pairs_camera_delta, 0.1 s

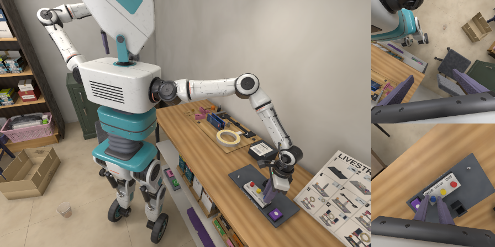R 363 329 742, -6 83 56, 29 -52 80, 27. L -444 -449 1059, -6 83 56, -93 -25 27, 128. Base. Camera 720, 6 -83 -56

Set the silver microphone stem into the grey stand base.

R: position x=+2 y=-20 z=-9 rotation rx=+0.5 ry=-2.8 rz=-1.2 | L: position x=+0 y=+0 z=+0 | base forward=+0 left=+0 turn_left=+0.0
